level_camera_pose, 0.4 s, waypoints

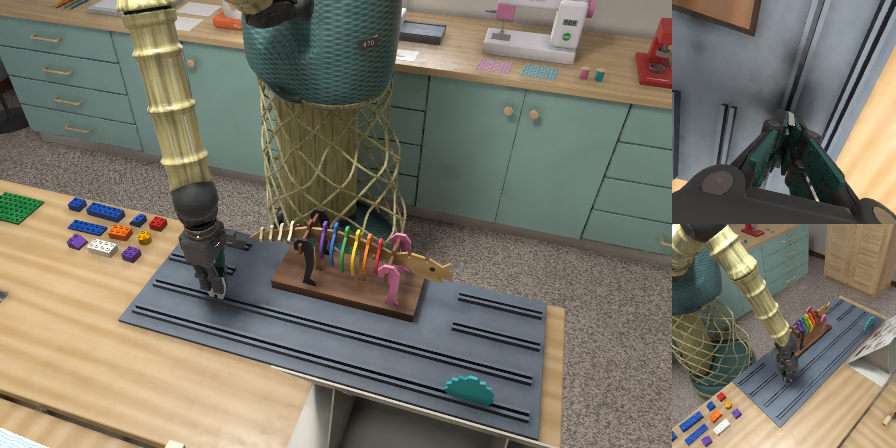R -265 870 811, 0 100 0, -32 0 -95, 5. Base. Camera 935, 0 66 75, 100 1 0
R434717453500600500468500405005 B500500500

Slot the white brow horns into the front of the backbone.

R436698453500600500450500413000
